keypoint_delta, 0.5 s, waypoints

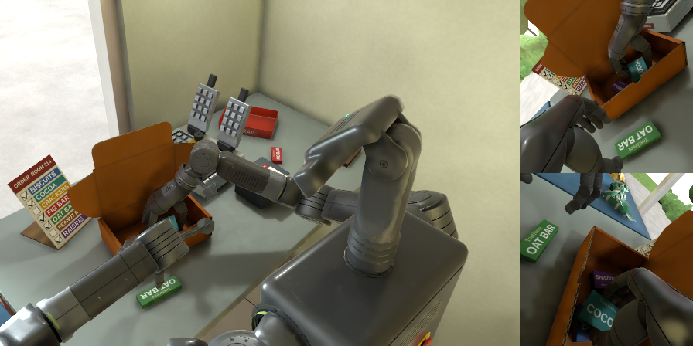R -171 833 786, 0 100 0, -91 0 -40, 44, tips 15 15 124, 21 74 125, 4 74 125, -13 73 122, -28 71 109. L -173 771 595, 0 100 0, 61 0 -79, 52, tips 15 -14 124, 21 -80 125, 4 -81 125, -13 -81 122, -28 -83 110. Base. Camera 870, 5 63 78, 100 -8 0

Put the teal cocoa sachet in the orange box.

R499502499506500505498500499t500499500i500502500m500502500r500502500l500501500 L510550515494500508506500492t500495500i500505500m500505500r500504500l500504500 B500499500
